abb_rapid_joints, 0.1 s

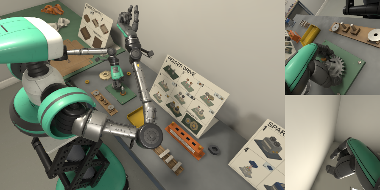R joints 64 48 -44 123 -5 -3 -55, 475 -30 577, 53 24 81, -2 96 -27, 10, tips 15 29 124, 15 64 125, 6 44 74, -10 41 66, -21 39 59. L joints 51 43 -58 94 97 -81 -78, 412 112 37, 2 -2 -100, 45 89 -1, 54, tips 16 -11 125, 25 -79 125, 6 -79 125, -10 -43 56, -22 -42 51. Torso joints 319. Base. Camera -29 -687 938, 43 51 -75, 76 -65 0
T_ROB_R: MoveAbsJ [63.6,48.4,-44.0,123.5,-5.2,-3.4,-55.2], vmax, fine, tool0;
T_ROB_R: g_MoveTo 9.6;
T_ROB_R: Set_thumb [15.2,29.3,124.3];
T_ROB_R: Set_index [15.1,64.0,125.3];
T_ROB_R: Set_middle [6.3,43.8,74.5];
T_ROB_R: Set_ring [-9.7,40.6,66.1];
T_ROB_R: Set_little [-21.3,38.5,59.3];
T_ROB_L: MoveAbsJ [50.7,43.1,-58.4,93.8,96.7,-80.8,-78.0], vmax, fine, tool0;
T_ROB_L: g_MoveTo 53.7;
T_ROB_L: Set_thumb [15.8,-10.7,124.6];
T_ROB_L: Set_index [25.1,-79.3,125.3];
T_ROB_L: Set_middle [5.5,-79.5,125.4];
T_ROB_L: Set_ring [-10.3,-42.8,56.1];
T_ROB_L: Set_little [-22.2,-42.0,51.0];
Set_torso [319.3];
Set_base [0.0,0.0,0.0];

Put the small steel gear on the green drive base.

T_ROB_R: MoveAbsJ [60.7,46.5,-46.5,126.4,13.4,-17.7,-45.6], vmax, fine, tool0;
T_ROB_R: g_MoveTo 9.5;
T_ROB_R: Set_thumb [15.2,29.4,124.2];
T_ROB_R: Set_index [15.6,64.3,125.2];
T_ROB_R: Set_middle [6.2,43.7,74.5];
T_ROB_R: Set_ring [-9.7,40.7,66.2];
T_ROB_R: Set_little [-21.1,38.5,58.7];
T_ROB_L: MoveAbsJ [50.7,43.1,-58.4,93.7,96.8,-80.9,-78.0], vmax, fine, tool0;
T_ROB_L: g_MoveTo 38.6;
T_ROB_L: Set_thumb [18.1,-44.8,117.6];
T_ROB_L: Set_index [20.0,-58.4,121.3];
T_ROB_L: Set_middle [7.6,-62.4,120.8];
T_ROB_L: Set_ring [-10.7,-42.2,55.9];
T_ROB_L: Set_little [-21.8,-42.0,51.0];
Set_base [-0.1,-0.1,0.0];
